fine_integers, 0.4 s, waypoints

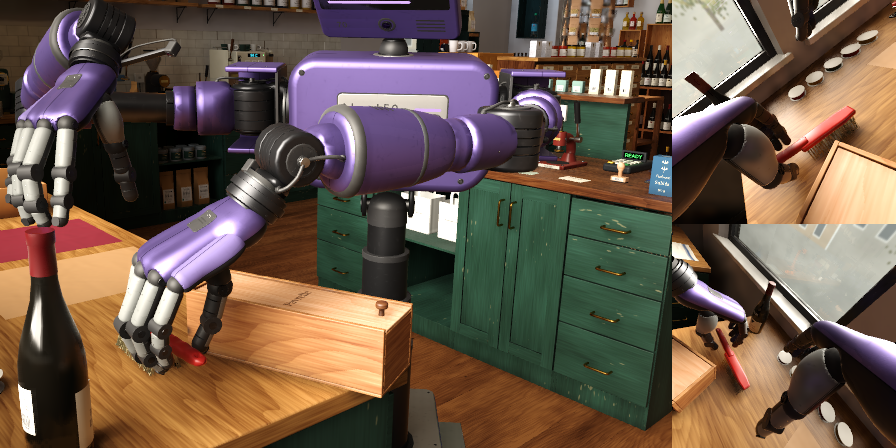R 690 -514 246, 4 13 -99, 96 -27 1, 168, tips 26 -19 216, 37 181 219, 7 183 219, -22 184 213, -49 180 180. L 860 -328 68, -6 -10 -99, -57 82 -4, 48, tips 27 -44 218, 37 -119 219, 7 -119 219, -22 -120 213, -48 -123 191. Camera 1813 -31 515, -97 -6 -25, -6 100 2
69025,-51398,24561,-24330,-18497,-1794,16800,2609,-1862,21589,3710,18115,21873,706,18321,21918,-2186,18388,21258,-4867,18048,17991,85984,-32775,6827,9147,-29108,1118,4829,2670,-4443,21753,3661,-11875,21924,691,-11910,21882,-2156,-11971,21251,-4767,-12318,19119

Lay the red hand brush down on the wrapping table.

69024,-51418,24569,-24329,-18498,-1795,16800,2612,-1869,21587,3712,18223,21836,707,18337,21917,-2180,18441,21240,-4796,18115,17942,84956,-32013,19784,9149,-29111,1120,4871,2708,-4459,21748,3664,-11865,21926,695,-11920,21878,-2150,-11910,21246,-4768,-12341,19120
